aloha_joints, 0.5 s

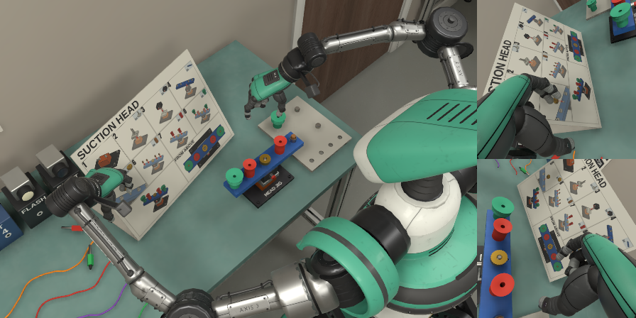R joints 113 42 -94 108 96 -55 12, 484 -9 1042, 0 2 -100, 56 83 2, 43, tips 15 7 124, 15 86 125, 6 44 74, -10 40 66, -21 39 59. L joints 64 61 -23 74 95 -99 -52, 520 419 1051, 1 0 -100, -51 86 0, 65, tips 15 -7 125, 24 -87 126, 7 -87 125, -10 -41 66, -21 -39 59. Torso joints 237. Base. Camera -102 610 2099, 41 -37 -83, -68 -74 -1
[1.125, 1.067, -0.393, 1.299, 1.651, -1.726, -0.902, 0.68, 0.015, -0.007, 0.125, 0.024, -0.087, 0.126, 0.007, -0.087, 0.125, -0.010, -0.041, 0.066, -0.021, -0.039, 0.059, 1.973, 0.732, -1.644, 1.885, 1.671, -0.958, 0.210, 0.44, 0.015, 0.007, 0.124, 0.015, 0.086, 0.125, 0.006, 0.044, 0.074, -0.010, 0.040, 0.066, -0.021, 0.039, 0.059, 0.237, 0.000, 0.000, 0.000]

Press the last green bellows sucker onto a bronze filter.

[1.119, 1.066, -0.395, 1.297, 1.650, -1.722, -0.906, 0.68, 0.015, -0.007, 0.125, 0.024, -0.087, 0.126, 0.007, -0.086, 0.125, -0.010, -0.041, 0.066, -0.021, -0.039, 0.059, 1.788, 0.885, -1.619, 1.722, 1.875, -0.980, -0.426, 0.44, 0.015, 0.008, 0.124, 0.016, 0.086, 0.125, 0.006, 0.044, 0.073, -0.010, 0.040, 0.066, -0.021, 0.039, 0.059, 0.239, 0.000, 0.000, 0.000]
